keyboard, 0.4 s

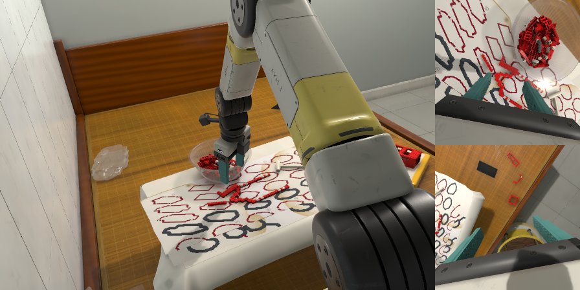R 514 360 743, 0 100 0, 90 0 -43, 110. L -10 610 906, -6 96 26, 59 -17 79, 69. Camera 976, -4 50 87, 100 9 0

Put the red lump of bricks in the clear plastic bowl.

L> a6 f43 w17 i1 e13 j3 z5
